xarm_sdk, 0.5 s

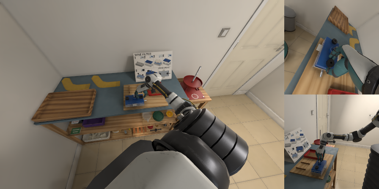R 450 -388 892, 0 0 -100, 67 74 0, 37, tips 15 20 124, 24 73 125, 6 73 125, -10 40 66, -21 39 60. Base. Head -41 50. Camera 50 -56 1539, 49 -42 -77, -65 -76 0
arm.set_servo_cartesian([449.6, -388.3, 892.4, 179.8, 0.0, 138.0])
arm.set_gripper_position(330)
arm.move_thumb(14.6, 20.3, 124.2)
arm.move_index(23.9, 72.5, 125.0)
arm.move_middle(6.2, 72.7, 125.2)
arm.move_ring(-9.5, 40.0, 66.1)
arm.move_little(-21.1, 38.8, 59.7)
base.move(0.0, 0.0, 0.0)
head.move(-40.7, 49.7)

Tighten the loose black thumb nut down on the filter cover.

arm.set_servo_cartesian([449.6, -388.9, 892.7, 179.8, -0.1, 137.8])
arm.set_gripper_position(223)
arm.move_thumb(15.8, 28.6, 123.4)
arm.move_index(23.8, 65.9, 125.0)
arm.move_middle(6.2, 65.0, 125.2)
arm.move_ring(-9.6, 40.0, 65.8)
arm.move_little(-20.9, 38.7, 59.7)
base.move(0.0, 0.1, 0.0)
